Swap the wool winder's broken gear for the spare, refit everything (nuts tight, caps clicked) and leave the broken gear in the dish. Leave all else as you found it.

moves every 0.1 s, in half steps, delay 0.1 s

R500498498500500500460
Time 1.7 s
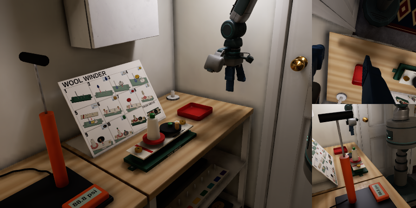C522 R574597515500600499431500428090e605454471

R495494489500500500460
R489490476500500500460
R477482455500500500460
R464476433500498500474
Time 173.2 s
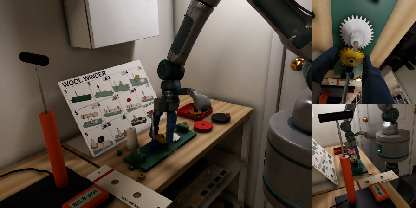C522 R503622453492593464577483438063e558482458

hold
R502500500
R502498500
R502500500
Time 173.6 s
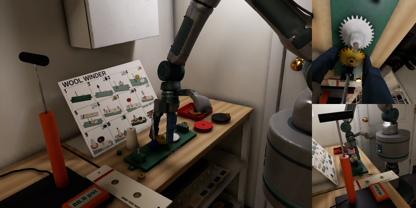C522 R503622453492593464577483438063e557482458

hold
R502500500
R502502500
hold
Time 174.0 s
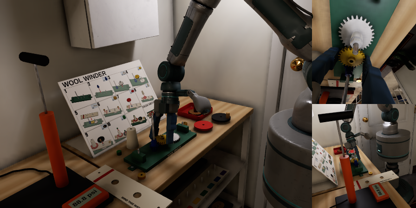C522 R503623453492593464577483438063e557482458

R502502500
R502502500
R502506500
R502504500
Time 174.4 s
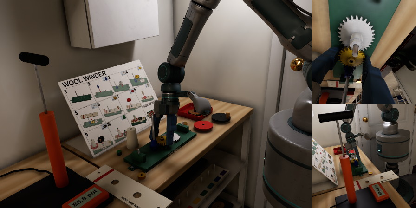C522 R503624453492593464577483438063e556483458

R502502500
R502498500
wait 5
R502498500500500500513
hold
hold
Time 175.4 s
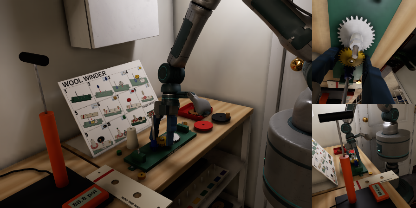C522 R503625453492593464577483438063e556483458

hold
R502496500
R504494498
R504492498
R506486497
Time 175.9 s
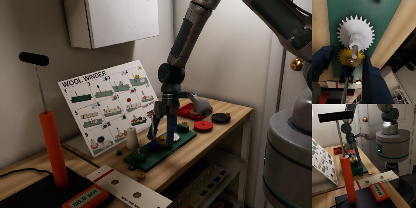C522 R503625453492593464577483438076e556483458

R506480497
R504468498
R504456497500500500514
R516450482502508500500
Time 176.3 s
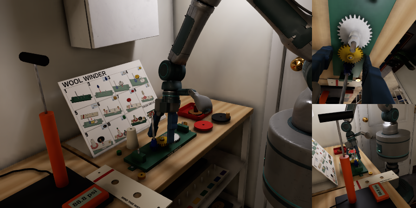C522 R504621453492593464577483438076e559481457

R531452461502516498500
R544458437502526496500
R548466421503534494500
R545476409503542492500
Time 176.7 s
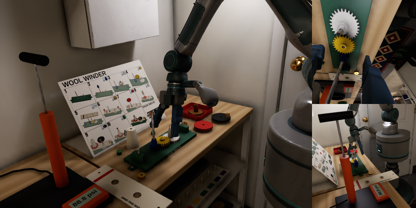C522 R509612445489594467569483430090e567472450

R540482404503546490500
R528486401501548488500
R516488397501552488500
R502494396499554488500
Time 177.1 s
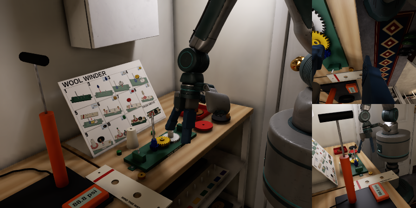C522 R516608426486596474542482411090e576466437

R488498396497556490500
R472502400495556489500
R457504404495556489500
R442508412495554489500
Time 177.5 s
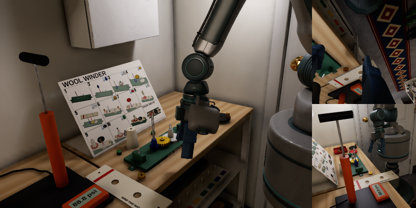C522 R514608405485597481503481402090e576466426

R431512421493552489500
R422516432491550491500
R417520440491548493500
R413526449493544493500
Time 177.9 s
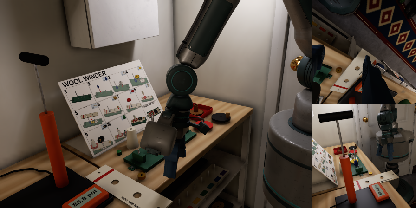C522 R501611389486598483465479409090e566473416

R414532459495538495500
R427540473494530497500
R448544484496520500500
R473538493496510502500
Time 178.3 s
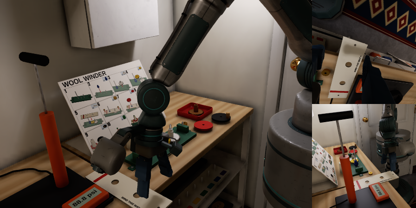C522 R484618380486598484440479422090e554484411

R492526499498504502500
R500510504
R502502502
hold
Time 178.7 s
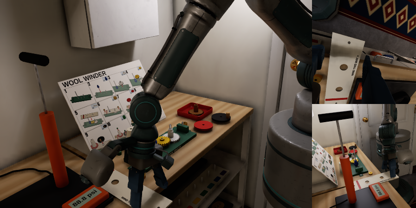C522 R480624379486598483437478426090e549489409

hold
hold
R502504502
R502514502
R502524500
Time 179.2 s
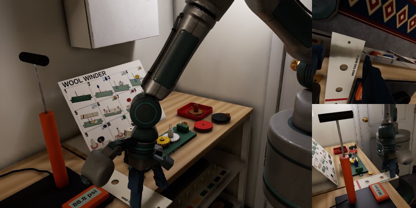C522 R480625379486597483437478426090e549489409

R502530500
R502526500
R502518500
R504506502
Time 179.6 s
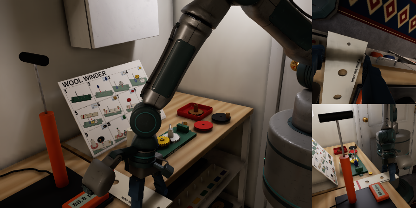C522 R480631379486597483437478426090e546493409

R505500505
R505496505
hold
hold
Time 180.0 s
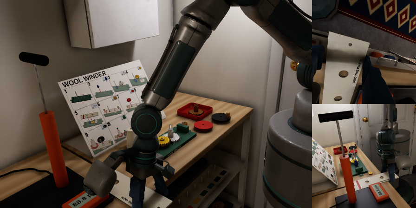C522 R480632380485597483437477426090e546493409

R502498498500500500482
hold
hold
hold
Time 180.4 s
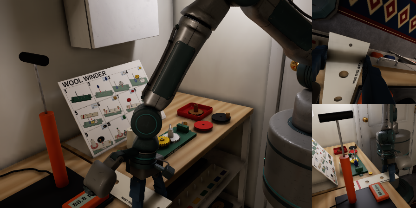C522 R480632380486597483437478426083e546493409

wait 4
R502490500
R502484500
R502472500
R504462502502498502500
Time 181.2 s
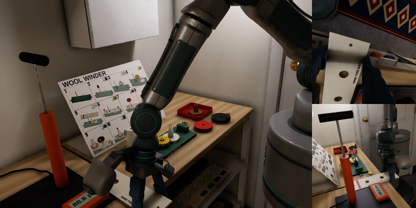C522 R480631380486597483437477426083e546493409

R507436509502490502500
R512416520502482500500
R520406539500474500500
R526412553500468498500
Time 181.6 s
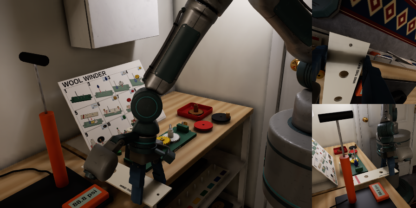C522 R481620381486597482442477422083e552485412

R532420568502462498500
R537428577502460498500
R541436581502456500500
R542442586502454500500
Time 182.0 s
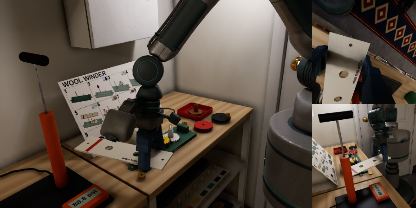C522 R487603394491597479464477410083e562475421

R542450590502452498500
R543454594502450498500
R545458596502450498500
R547462596502450498500
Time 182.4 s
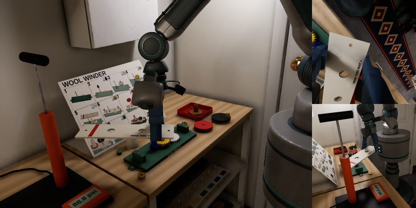C522 R495593412498597477496477403083e570469430

R547466596502450498500
R545470598502450498500
R544474600504452498500
R546478602504452498500
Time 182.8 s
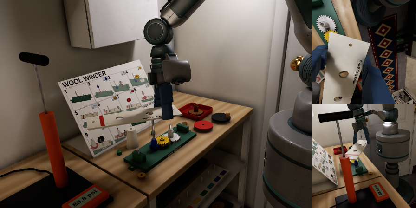C522 R504586431507597478531477408083e576466438

R546482602502456500500
R546486602502458500500
R546494602502462498500
R546502600504466498500
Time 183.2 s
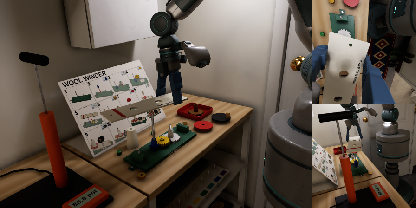C522 R513583452513597481558477422083e580464444

R538520585502472500500
R529536564502480500500
R516554536502488500500
R507566513
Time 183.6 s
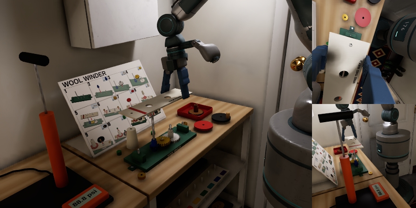C522 R521586469517597485573477435083e580465450

R502570500
R502570498
R502568500
R502566500
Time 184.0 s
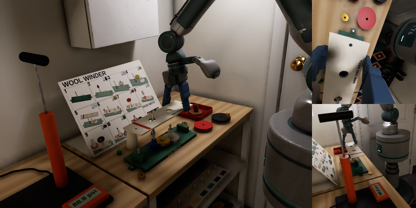C522 R522601470518597486574477437083e572470453

R502558500
R502546500
R502530500
R504518500
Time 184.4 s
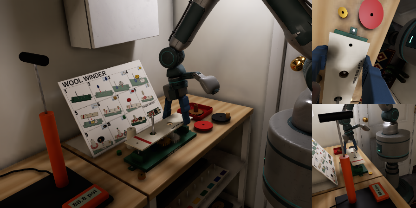C522 R521613471518597486574478437083e565475457

hold
R502500500
hold
hold
hold
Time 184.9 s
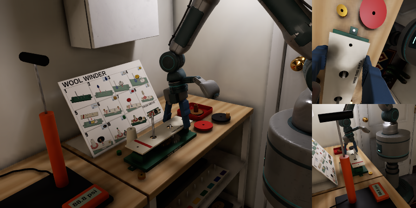C522 R521616471517598486574478437083e564477457

R502500498498500502500
R502502498
R504504500
R504502500
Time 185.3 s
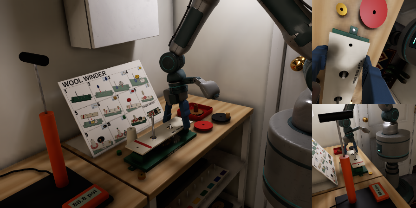C522 R521617470517597485574478437083e563477458

R502500500
R502500500
R502502500
hold
